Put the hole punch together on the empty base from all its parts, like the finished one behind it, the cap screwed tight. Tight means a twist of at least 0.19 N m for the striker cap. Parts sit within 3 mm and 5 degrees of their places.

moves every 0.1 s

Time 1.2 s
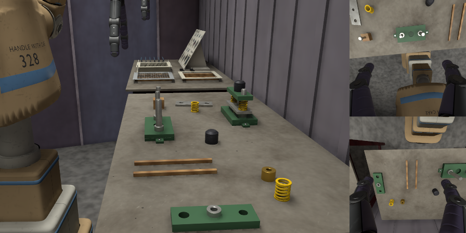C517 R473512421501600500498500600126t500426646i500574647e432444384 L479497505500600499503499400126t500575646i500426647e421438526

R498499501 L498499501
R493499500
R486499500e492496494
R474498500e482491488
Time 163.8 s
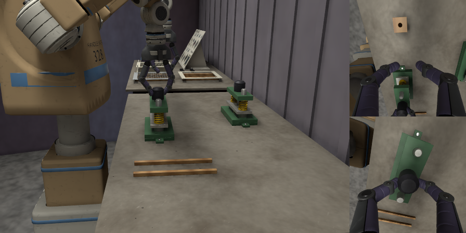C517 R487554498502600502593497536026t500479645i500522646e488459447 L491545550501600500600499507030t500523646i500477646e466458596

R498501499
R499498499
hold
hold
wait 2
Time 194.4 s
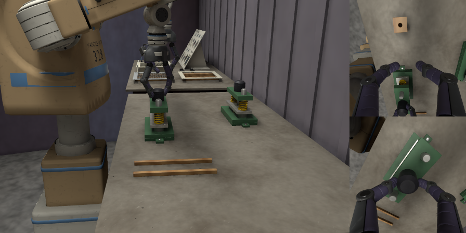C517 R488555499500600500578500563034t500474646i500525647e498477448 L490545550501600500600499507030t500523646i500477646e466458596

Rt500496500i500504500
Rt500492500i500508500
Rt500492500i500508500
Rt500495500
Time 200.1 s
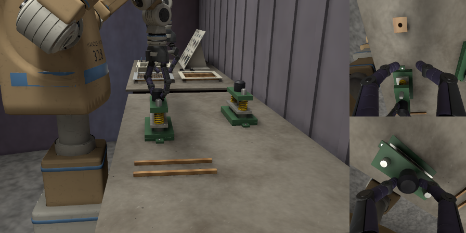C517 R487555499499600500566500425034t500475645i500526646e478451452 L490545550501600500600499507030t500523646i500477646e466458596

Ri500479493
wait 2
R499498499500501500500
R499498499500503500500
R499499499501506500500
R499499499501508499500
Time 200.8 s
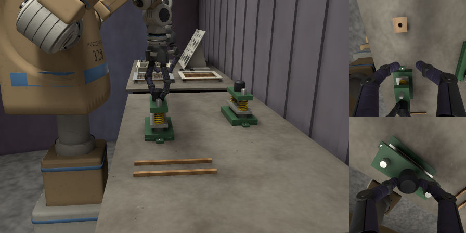C517 R487555499499600500562501422034t500475646i500526646e479451452 L490545550501600500600499507030t500523646i500477646e466458596

R499499499500510499500
R499499499500511500500
R499499499500511500500
R499500499500511500500
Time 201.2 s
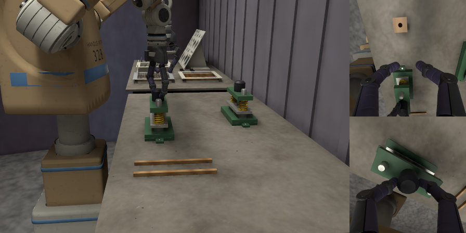C517 R487555499499600500550501414034t500475646i500526646e479452451 L490545550501600500600499507030t500523646i500477646e466458596

R499500499500511500500
R499500499500511500500
R499499499500511500500
R499499499500511500500
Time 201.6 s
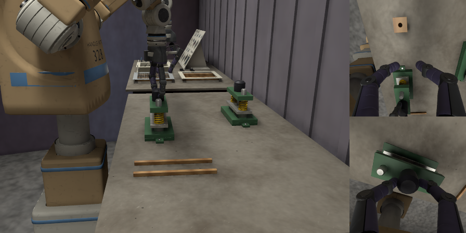C517 R487555499499600500536500407033t500475645i500526646e480453451 L490545550501600500600499507030t500523646i500477646e466458596

R499500499500512500500
R499499499500512500500
R499499498501511500500
R499499498501511500500
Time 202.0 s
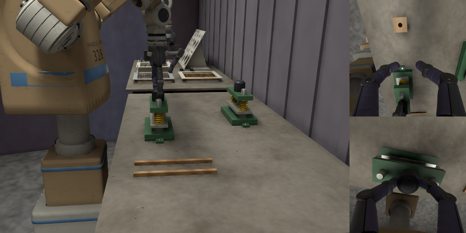C517 R487555500499600501520501402033t500475645i500526646e481453450 L490545550501600500600499507030t500523646i500477646e466458596

R499499499500511500500
R499500499500511500500
R499500499500511500500
R499500499500511500500
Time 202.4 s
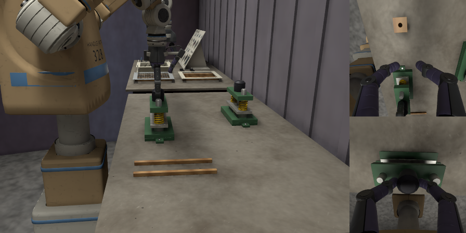C517 R487555500499600501505501400033t500475645i500526646e482454450 L490545550501600500600499507030t500523646i500477646e466458596

R499499499500511500500
R499499499500511500500
R499500498500511500500
R499499498500511500500
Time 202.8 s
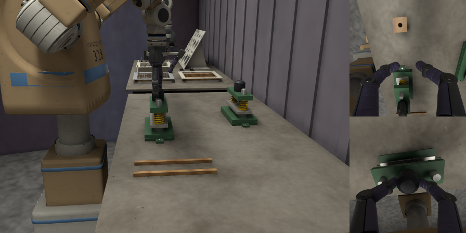C517 R487555500499600501489501401033t500475645i500525646e483455450 L491545550501600500600499507030t500523646i500477646e466458596

R499499499500511500500
R499499499500511500500
R499500499500511500500
R499499498500512500500
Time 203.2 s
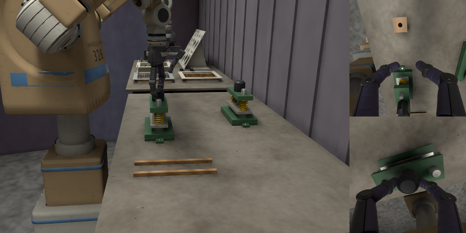C517 R487555500499600501473501404033t500475645i500525646e484456450 L490545550501600500600499507030t500523646i500477646e466458596

R499499498500512500500
R499500499500511500500
R499499499500511500500
R499499498500511500500
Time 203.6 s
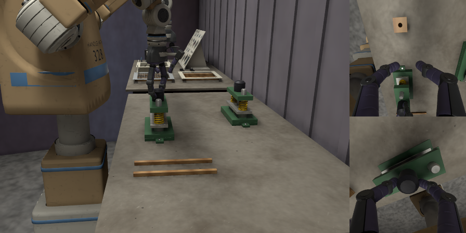C517 R487555500499600501458501409033t500475645i500525646e485457449 L490545550501600500600499507030t500523646i500477646e466458596

R499500498500511500500
R499500498500511500500
R499499498500511500500
R499499498500511500500
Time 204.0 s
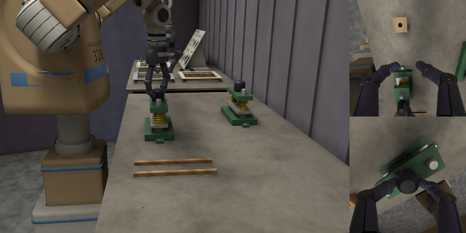C517 R487555500499600501444501417033t500475646i500525646e486457449 L490545550501600500600499507030t500523646i500477646e466458596

R499500499500511500500
R499500499500511500500
R499499498500511499500
R499499498500512500500
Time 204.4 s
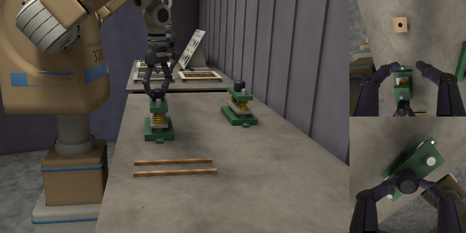C517 R488555500500600501432501427033t500475646i500525646e487458449 L490545550501600500600499507030t500523646i500477646e466458596

R499500498500512500500
R499500498500511500500
R499499498500511500500
R499499498500511500500
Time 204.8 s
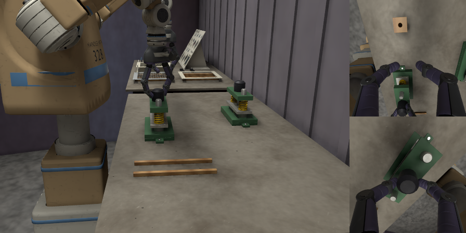C517 R488555500500600501421501439033t500475646i500525646e488459449 L490545550501600500600499507030t500523646i500477646e466458596

R499500498500511500500
R499499498500511500500
R499499498500511500500
R499500498500511500500
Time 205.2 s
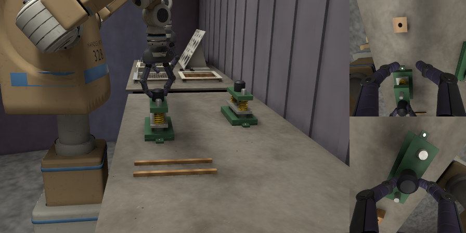C517 R488555500500600502412501452033t500475646i500525646e488460448 L490545550501600500600499507030t500523646i500477646e466458596

R499500498500511500500
R499499498500511500500
R499499498500511500500
R499499498500511500500
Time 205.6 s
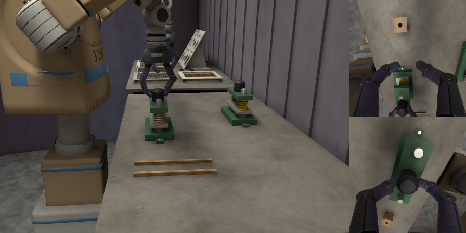C517 R488555500500600501406501467033t500475646i500525646e489461448 L490545550501600500600499507030t500523646i500477646e466458596

R499500498500512500500
R499500498500512500500
R499499498500511500500
R499499498500511500500
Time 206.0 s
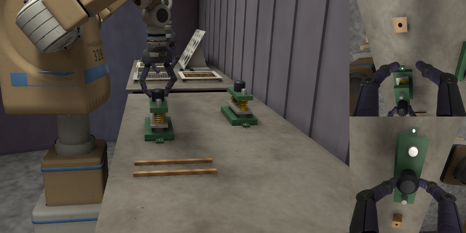C517 R488555500500600501402501482033t500475646i500525646e490462448 L491545550501600500600499507030t500523646i500477646e466458596

R499499498500511500500
R499500498500511500500
R499499498500511500500
R499499498500511500500
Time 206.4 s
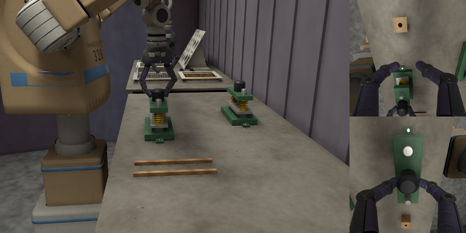C517 R488555500501600501400501498033t500475646i500525646e490463448 L490545550501600500600499507030t500523646i500477646e466458596

R499499498500511500500
R499499498500512500500
R499500498500512500500
R499500498500511500500
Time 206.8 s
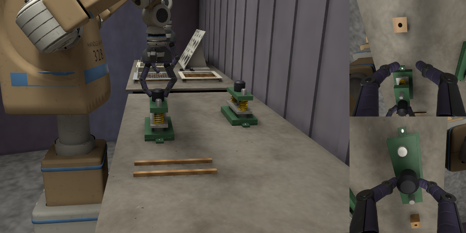C517 R488555500501600501401501514033t500475645i500525646e491464448 L491545550501600500600499507030t500523646i500477646e466458596

R498499498500511500500
R498499498500511500500
R499500498500511500500
R499499498500511500500
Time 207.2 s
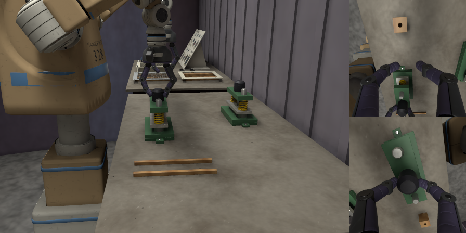C517 R488555500501600501404501530033t500475645i500525646e492464448 L491545550501600500600499507030t500523646i500477646e466458596

R498499498500510500500
R499500498500509500500
R499500498500507500500
R498499498500506500500
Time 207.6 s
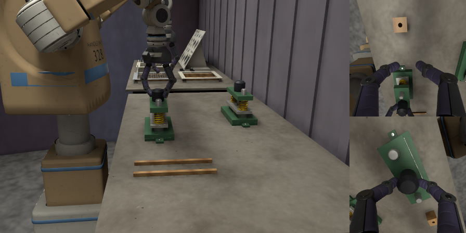C517 R488555499501600501409501541033t500475645i500525646e492465448 L491545550501600500600499507030t500523646i500477646e466458596

hold
hold
hold
R499499498500501500500
R499499498500504500500
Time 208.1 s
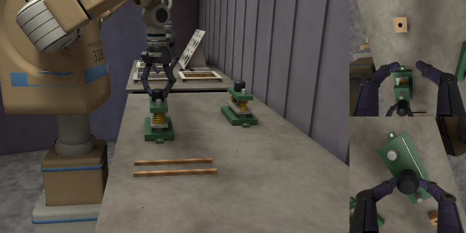C517 R488555499501600501411501545033t500475645i500525646e492465448 L491545550501600500600499507030t500523646i500477646e466458596

R498500498500506500500
R498499499501508500500
R499499498501510500500
R499500498500511500500
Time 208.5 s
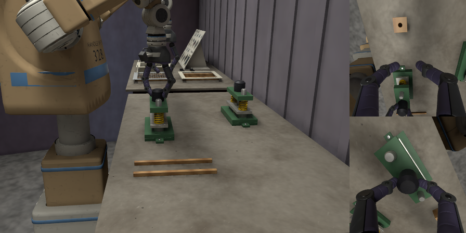C517 R488555499501600501416500554033t500475645i500525646e493466448 L491545550501600500600499507030t500523646i500477646e466458596

R498500498500512500500
R498499499500513500500
R499499498500513500500
R499500498500512500500
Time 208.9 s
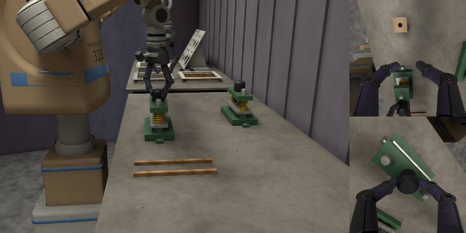C517 R488555499502600501427501568033t500475645i500525646e493467448 L491545550501600500600499507030t500523646i500477646e466458596

R498499498500512500500
R498499499500513500500
R499500499500513500500
R499500498500512500500
